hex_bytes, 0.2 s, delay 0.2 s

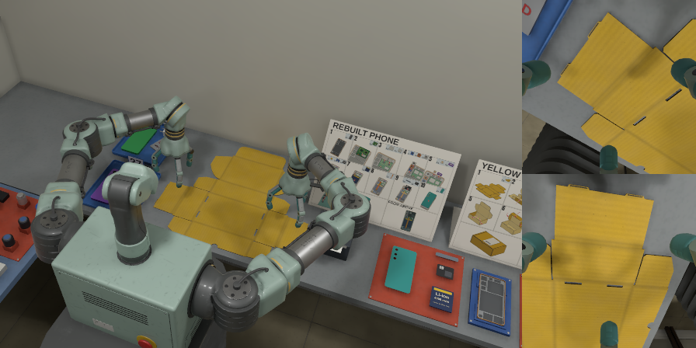R 160 1232 1085, -4 100 -8, -65 -9 -76, 109, tips 0 -63 147, 54 31 147, -54 31 147. L -213 1244 1241, -5 100 -8, 65 9 75, 106, tips 0 63 147, 52 -30 147, -52 -30 147. Base. Camera 2151, 4 71 71, 100 -6 0

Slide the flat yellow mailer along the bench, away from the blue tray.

8087678A27F08056CB4AB8008287FB80080080080C7FF8057D08588898017DD6D65858007BF8057B082E80085082D7FF800800800
